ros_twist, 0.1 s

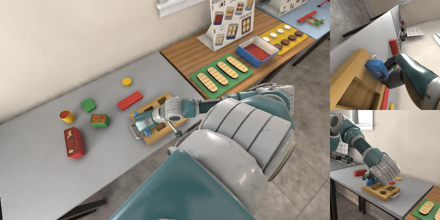R 354 -148 67, 53 -6 -84, 18 98 5, 16, tips 15 31 124, 24 61 125, 6 61 125, -10 43 56, -22 41 51. Base. Camera 97 -50 687, 33 -33 -88, -70 -71 0

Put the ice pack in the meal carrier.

twist: {linear: {x: 0.000, y: 0.005, z: -0.023}, angular: {x: -0.10, y: 0.01, z: 0.01}}
gripper: {position: 0.001}
thumb: {thumb_x: 0.000, thumb_y: 0.000, thumb_z: 0.000}
index: {index_x: 0.000, index_y: 0.000, index_z: 0.000}
middle: {middle_x: 0.000, middle_y: 0.000, middle_z: 0.000}
ring: {ring_x: 0.000, ring_y: 0.000, ring_z: 0.000}
little: {little_x: 0.000, little_y: 0.000, little_z: 0.000}
cmd_vel: {linear: {x: 0.000, y: 0.000}, angular: {z: 0.00}}
